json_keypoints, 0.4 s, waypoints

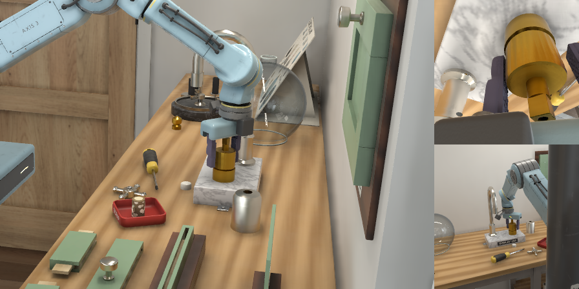R 688 36 926, 0 0 -100, -69 -72 0, 53. Base. Camera 791 -1356 1415, -9 94 -32, 99 12 6
{"arm": {"points": [687.7, 36.0, 1046.0, 712.7, 62.7, 926.1, 662.4, 9.7, 926.0]}, "base": [0.0, 0.0, 0.000]}

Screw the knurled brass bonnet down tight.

{"arm": {"points": [676.9, 43.3, 1045.0, 683.0, 79.3, 925.0, 670.2, 7.4, 925.0]}, "base": [-0.1, 0.0, 0.000]}
